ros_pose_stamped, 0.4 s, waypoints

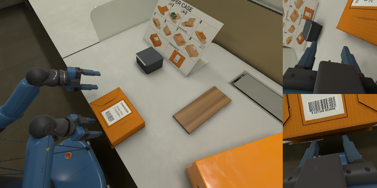R 389 -25 787, 50 0 -86, 1 -100 0, 59. L 497 142 872, 84 -21 -50, -54 -22 -81, 60. Base. Camera 456 -336 1416, 27 46 -85, 83 -55 -3
right_pose: {position: {x: 0.3886, y: -0.0249, z: 0.7873}, orientation: {x: -0.965, y: -0.004, z: -0.262, w: 0.001}}
right_gripper: {position: 0.0592}
left_pose: {position: {x: 0.4970, y: 0.1421, z: 0.8716}, orientation: {x: -0.642, y: 0.580, z: -0.443, w: 0.233}}
left_gripper: {position: 0.0604}
base: {forward: 0.0000, left: 0.0000, turn_left: 0.000}

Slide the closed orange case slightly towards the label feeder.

right_pose: {position: {x: 0.4130, y: -0.0248, z: 0.7761}, orientation: {x: -0.966, y: -0.005, z: -0.260, w: 0.004}}
left_pose: {position: {x: 0.4973, y: 0.1422, z: 0.8715}, orientation: {x: -0.641, y: 0.583, z: -0.442, w: 0.233}}
